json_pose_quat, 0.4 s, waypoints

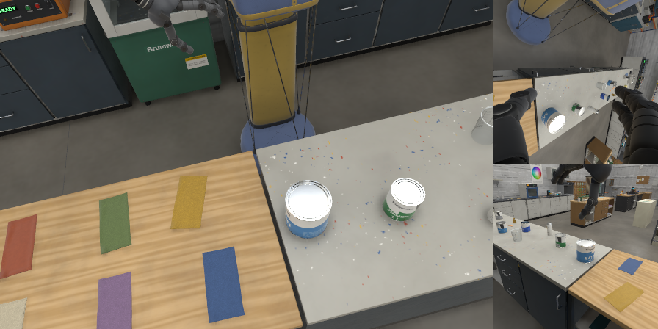R 535 -371 566, -1 69 -72, 0 72 69, 139, tips 0 -82 177, 15 80 178, -15 80 178. Camera 1514 -382 1210, -56 5 -83, 22 97 -9
{"arm": {"position": [0.535, -0.371, 0.566], "rotation": [0.006, 0.000, -0.928, -0.372], "gripper": 0.139, "thumb": [0.000, -0.082, 0.177], "index": [0.015, 0.080, 0.178], "middle": [-0.015, 0.080, 0.178]}}

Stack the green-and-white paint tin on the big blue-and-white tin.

{"arm": {"position": [0.536, -0.364, 0.567], "rotation": [0.004, 0.001, -0.924, -0.383], "gripper": 0.140}}
